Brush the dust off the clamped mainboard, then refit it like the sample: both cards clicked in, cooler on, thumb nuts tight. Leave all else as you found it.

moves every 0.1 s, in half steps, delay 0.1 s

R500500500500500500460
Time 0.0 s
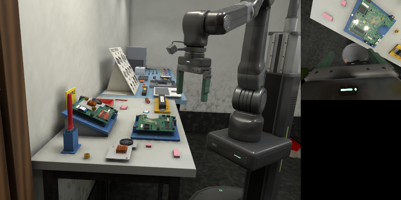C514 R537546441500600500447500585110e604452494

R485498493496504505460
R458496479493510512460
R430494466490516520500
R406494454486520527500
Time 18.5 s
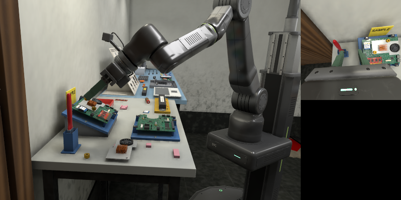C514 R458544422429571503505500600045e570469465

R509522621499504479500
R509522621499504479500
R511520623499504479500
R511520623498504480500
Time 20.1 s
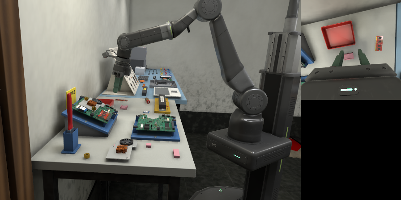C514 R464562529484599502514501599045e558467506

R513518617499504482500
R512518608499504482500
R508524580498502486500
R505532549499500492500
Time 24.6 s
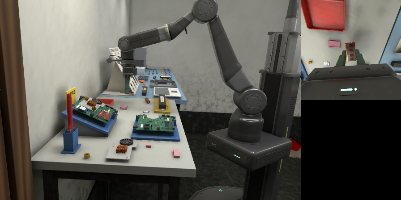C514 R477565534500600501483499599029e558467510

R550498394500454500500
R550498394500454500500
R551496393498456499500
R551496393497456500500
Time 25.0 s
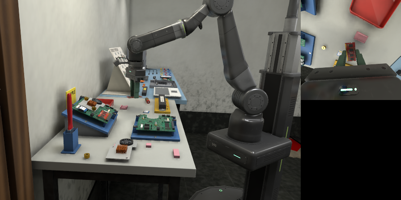C514 R487565511500600501450499587029e568461501

R550496394499454502500
R548498393500454500500
R548498393498454499500
R550498394498454499500
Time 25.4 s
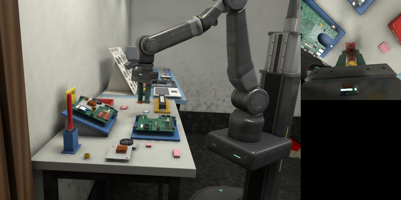C514 R498565488500600501424499565029e578458494

R550496394498456499500
R548498393500456500500
R547498395500456500500
R546498399498456499500
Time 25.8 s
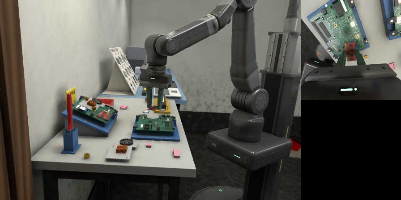C514 R509564464500600501406500535029e584457488

R542498408497460500500
R530510432497470500500
R519522459498482499500
R509522482498492499500
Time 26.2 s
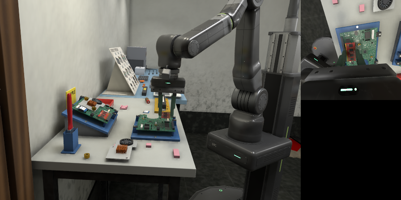C514 R518565445500600500400500507029e587457482

R504516495
R502508501
hold
hold
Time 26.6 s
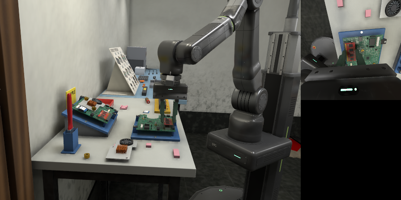C514 R519569443500600500400500503029e586458480

hold
hold
R500500503
R499500504
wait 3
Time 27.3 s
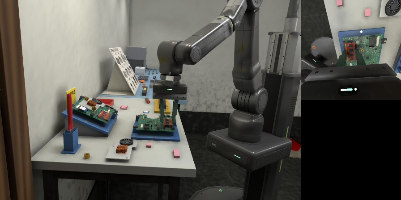C514 R519569443500600500400500503029e586458480

R502502501
R502506501
R502510501
R502510501
hold
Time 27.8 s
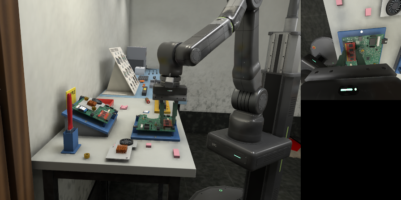C514 R519570443500600500400500503029e585458480

hold
R502500501500500500510
R502500501500500500507
hold
hold
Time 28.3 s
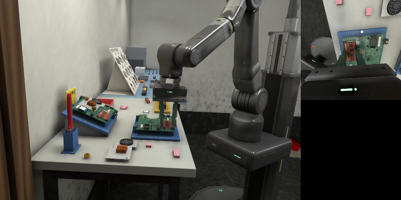C514 R519571443500600500400500503030e585458479

hold
R502494501
R500490500
R500488500
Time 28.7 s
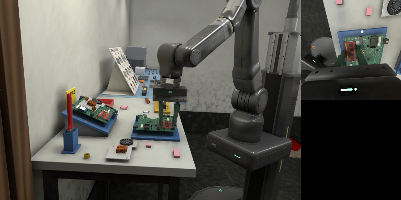C514 R519571443501600500400501503036e585458480

R502490501
hold
hold
hold
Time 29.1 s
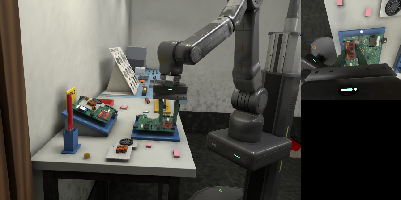C514 R519569443500600500400500503036e586458480

R502498501500500500464
hold
hold
R500500500
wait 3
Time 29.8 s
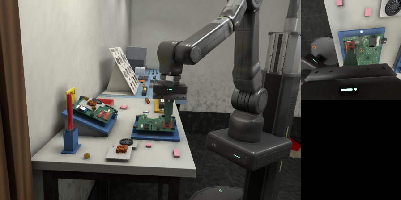C514 R519569443500600500400500503000e586458480

hold
R502502501
R502508501
R502512501
R502510501
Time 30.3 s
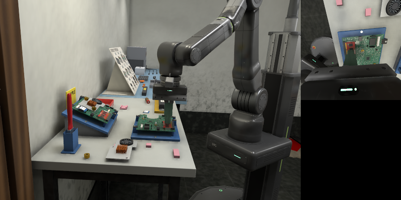C514 R519570443500600500400500503000e585458480

R500508500
R500512500
R500516500
R500520500
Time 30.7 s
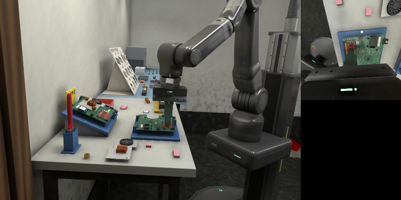C514 R519571443500600500400500503000e585458479

R502522501
hold
hold
R500490503
R497466513501500498524
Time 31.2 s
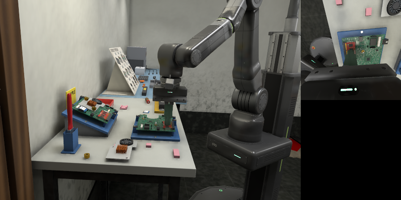C514 R519571443500600500400500503000e585458479

R486462550500502500500
R477476588499504502500
R470492609500506500500
R470498613500506500500
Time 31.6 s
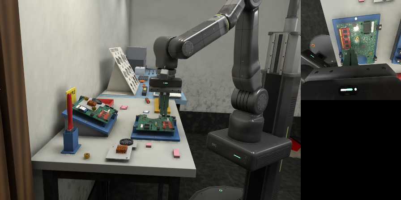C514 R515565456500600499400500505012e587457485

R470502613502506501500
R470502613502506501500
R468504615502506501500
R468504615502506501500
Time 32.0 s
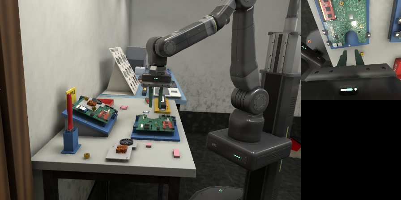C514 R508566481500600499400500510024e585456492

R469502611502506501500
R472504600
R480516574503504500500
R488526544
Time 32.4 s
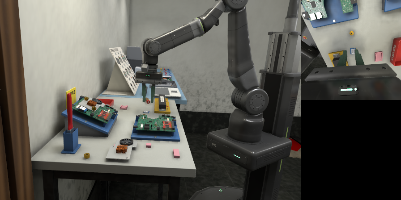C514 R501567503500600499401500514024e579457499

R494526518
R499518504
R503510500
hold
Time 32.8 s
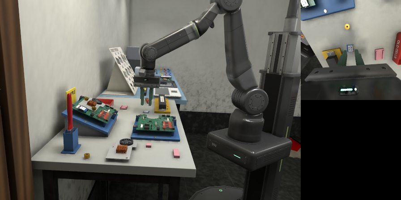C514 R500572507500600500401500514024e575459500

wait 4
R501498498
hold
hold
hold
R504514498499502502500
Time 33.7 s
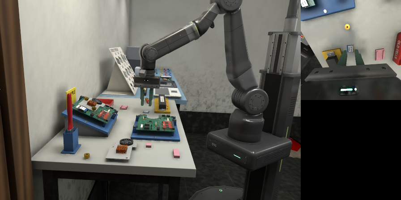C514 R500572507500600500401500514024e574459500

R504528498499504502500
R503530500500504500500
R503524500
R503518500
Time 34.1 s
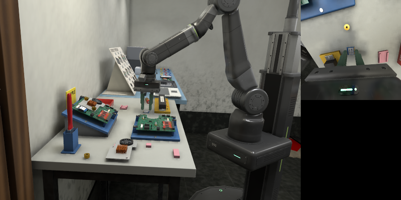C514 R500578507500600500401500517024e572460499

R502510501
R502504501
hold
hold
R501500498500500500489
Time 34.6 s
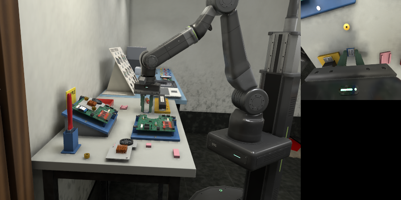C514 R500580507500600500401500517024e570461499

hold
hold
hold
hold
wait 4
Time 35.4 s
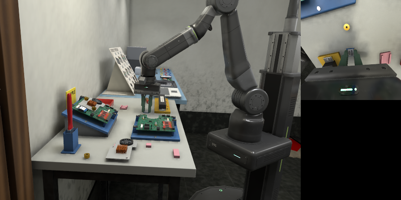C514 R500580507500600500401500517017e570461499

R500500500500500500495
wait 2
R503500500
R503496500
R501472498
R501446493
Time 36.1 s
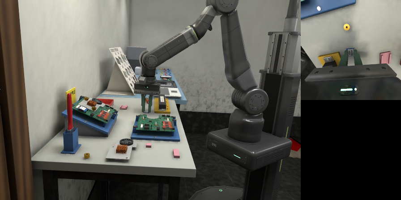C514 R500579507500600500401500517017e570461499

R502434471500498500500
R503436444500496500500
R503456416500496500500
R502480397500494500500
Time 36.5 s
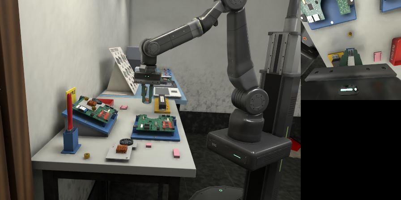C514 R500566498500600500401500515017e578458498

R501494389498494499500
R502498387498494499500
R502498387497494500500
R502498387499494502500
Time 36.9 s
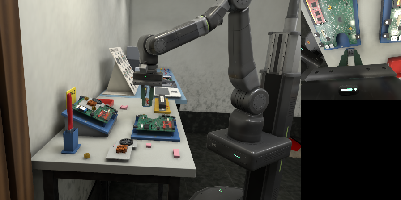C514 R501564474500600501401500511017e579458491

R501496389499494502500
R501498389498494499500
R501498394498494499500
R501500404500494500500
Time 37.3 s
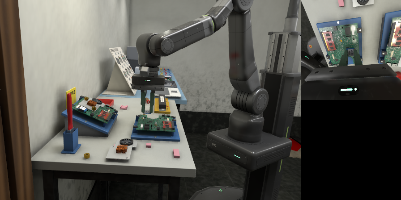C514 R501564450501600500400500506017e577461481

R503510431499496502500
R502522461
R500522484
R500516497
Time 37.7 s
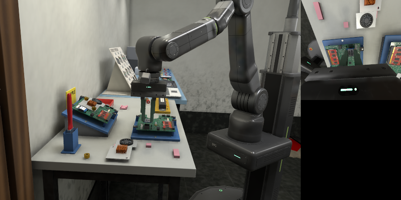C514 R501567436500600500400500504017e574464474

hold
R502500501500498500500
R502498501
hold
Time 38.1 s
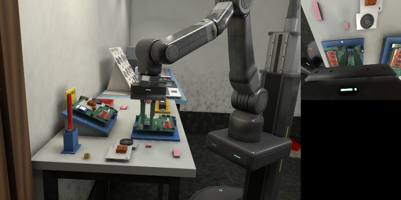C514 R501569436500600500400500503017e573464473

hold
hold
hold
R500498503
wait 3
R502504501
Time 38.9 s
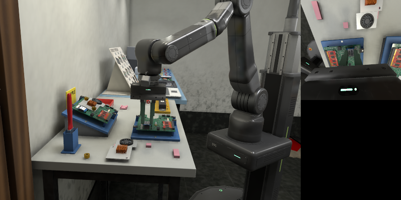C514 R501569437500600500400500503017e573464473

R502508501
R502512501
R502510501
R502506501
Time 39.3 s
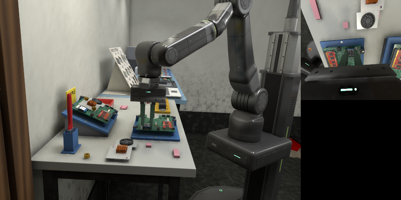C514 R501571437500600500400500503017e573465472

hold
hold
R502500501500502500510
R502500501500502500506
hold
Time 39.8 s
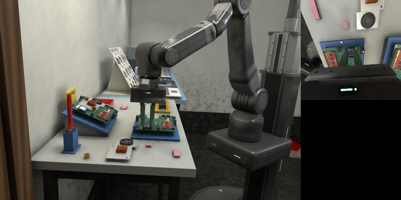C514 R501571437500600500400500504018e573465472

hold
R504498501
R503492500
R503488500
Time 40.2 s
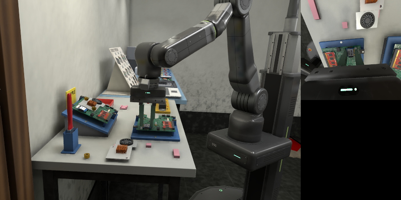C514 R501571437500600500400500504023e573465472

R502488501
R502492501
hold
hold
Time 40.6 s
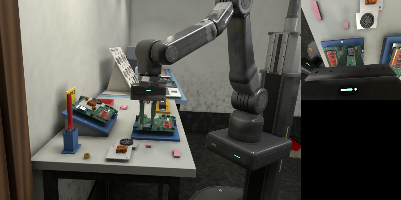C514 R501569437500600500400500504023e573464473

hold
R502500501500500500477
hold
hold
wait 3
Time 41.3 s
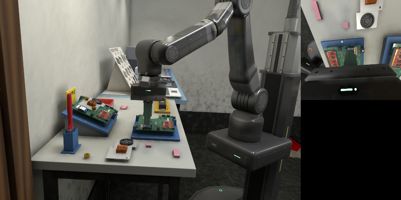C514 R501569437500600500400500504000e573465473

R499500502
R499506502
R502510501
R502510501
R502508501
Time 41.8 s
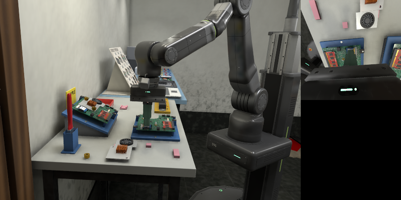C514 R501571437500600500400500504000e573465472

R502512501
R502516501
R502520501
R502522501
hold
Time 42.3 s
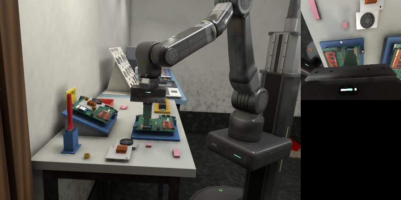C514 R501571437499600500400499504000e572465472

hold
R502526501
R502530501
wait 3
R502500501
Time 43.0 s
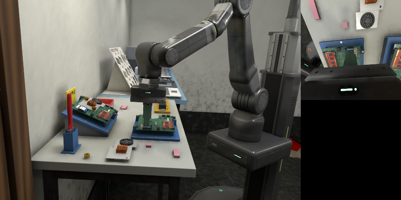C514 R501571437499600500400499504000e572465472

R498474493500500497540
R481460462
R466464427
R454484406
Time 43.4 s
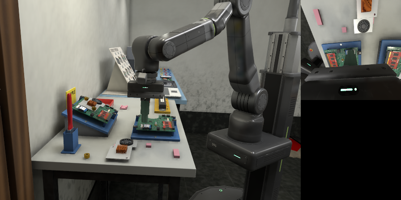C514 R498566431500600500400500504000e572466471

R449494399
R451498401
R455500409
R468512434
